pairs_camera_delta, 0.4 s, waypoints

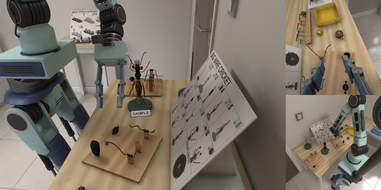R -101 18 609, -1 99 -17, -99 1 10, 48. Base. Camera 489, -5 -87 -49

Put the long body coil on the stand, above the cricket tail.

position x=-50 y=+61 z=+2 rotation rx=-1.0 ry=-0.6 rz=-0.1 grip=+3 | base forward=+0 left=+0 turn_left=+0.0
